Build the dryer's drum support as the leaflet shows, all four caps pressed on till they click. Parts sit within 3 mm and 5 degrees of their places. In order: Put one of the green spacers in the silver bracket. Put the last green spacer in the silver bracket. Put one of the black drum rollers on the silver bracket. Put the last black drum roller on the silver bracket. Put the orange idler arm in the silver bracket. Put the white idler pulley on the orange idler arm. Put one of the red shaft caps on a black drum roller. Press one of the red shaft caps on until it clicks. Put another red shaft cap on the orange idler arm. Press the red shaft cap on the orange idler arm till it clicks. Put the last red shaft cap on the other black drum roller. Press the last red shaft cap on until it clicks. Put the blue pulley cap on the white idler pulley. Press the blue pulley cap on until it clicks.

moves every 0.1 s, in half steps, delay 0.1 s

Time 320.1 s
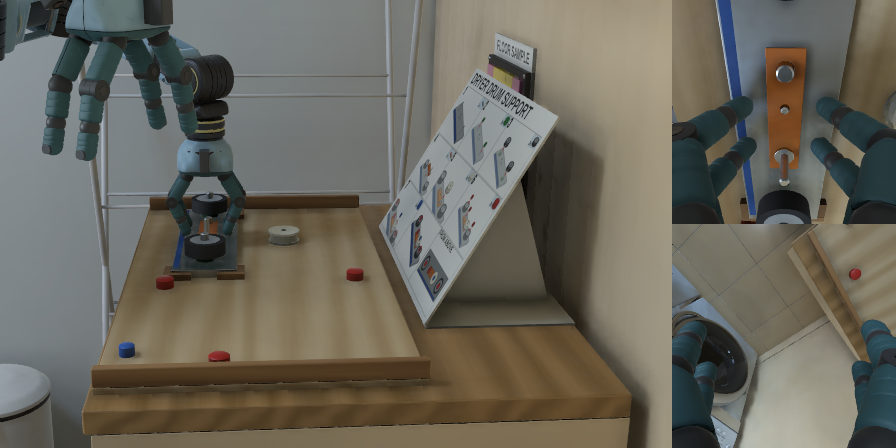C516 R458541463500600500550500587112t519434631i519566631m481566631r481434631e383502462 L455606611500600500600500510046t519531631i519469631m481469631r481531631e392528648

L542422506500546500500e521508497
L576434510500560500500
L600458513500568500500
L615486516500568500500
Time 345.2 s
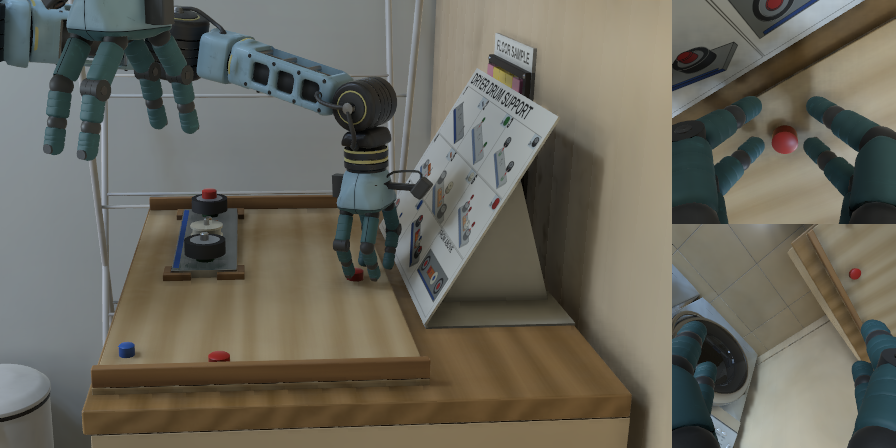C516 R458541463500600500550500587112t519434631i519566631m481566631r481434631e382501462 L516609572505600498458500409032t519524631i519476631m481476631r481524631e444539606

hold
hold
hold
Lt500495500i500506500m500505500r500495500
hold
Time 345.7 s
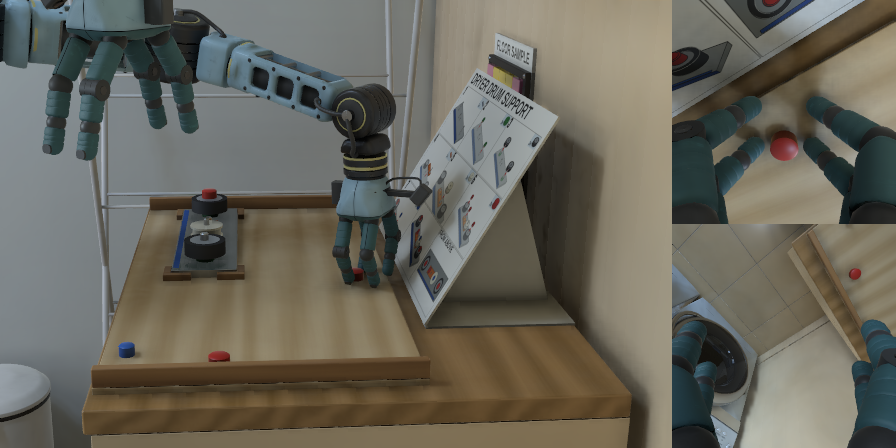C516 R458541463500600500550500587112t519434631i519566631m481566631r481434631e382501462 L515611572505600498458500409032t519524631i519476631m481476631r481524631e444539605

Lt500495500
Lt500496500i500504500m500505500r500495500
Lr500494500
Lt500498499i500504499m500503499r500496499
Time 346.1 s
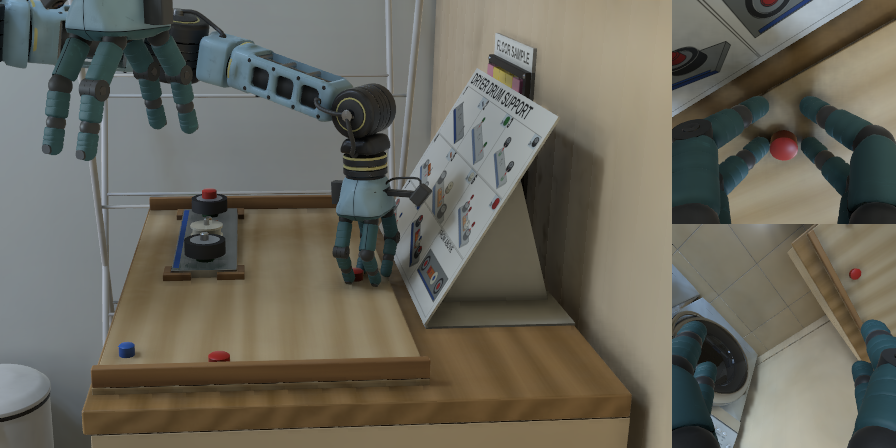C516 R458541463500600500550500587112t519434631i519566631m481566631r481434631e382501462 L515611572505600498458500409021t519519631i519481631m481481631r481522631e444539605

Lt500493497i500511496m500510496r500488496
Lt500499500i500501500m500501500r500495499
Lt500501501i500498501r500495500
L497496500r500495500
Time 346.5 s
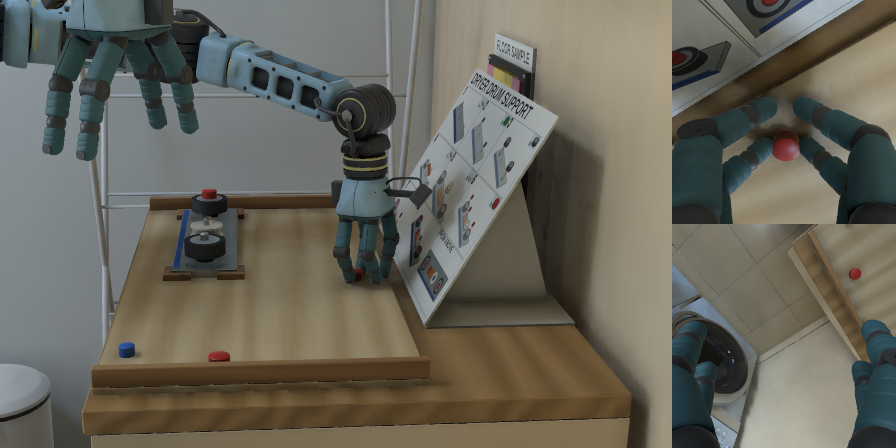C516 R458541463500600500550500587112t519434631i519566631m481566631r481434631e383501462 L515611572505600498458500409009t519513629i519488629m481484630r481520631e444539605

L497490500r500494500
L497478500r500494499
L496458501r500494499
L487432506m500503500
